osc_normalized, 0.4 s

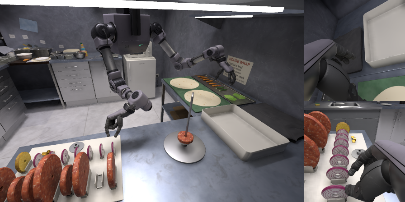R 490 -412 95, 36 -45 -82, -73 -69 6, 8, tips 15 30 124, 22 63 126, 5 44 74, -11 40 66, -27 38 60. L 592 425 207, 0 0 -100, -100 0 0, 96, tips 15 12 123, 26 -105 124, 5 -106 125, -16 -106 122, -40 -102 103. Base. Camera 1020 -592 590, -67 55 -50, 63 78 1

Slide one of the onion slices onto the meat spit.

[0.056, -0.030, -0.104, 0.013, 0.000, -0.014, 0.83, 0.000, 0.000, 0.000, 0.000, 0.000, 0.000, 0.000, 0.000, 0.000, 0.000, 0.000, 0.000, 0.000, 0.000, 0.000, 0.000, 0.000, 0.000, 0.000, 0.000, 0.000, -1.00, 0.000, 0.000, 0.000, 0.000, 0.000, 0.000, 0.000, 0.000, 0.000, 0.000, 0.000, 0.000, 0.000, 0.000, 0.000, 0.000, 0.000, 0.000]
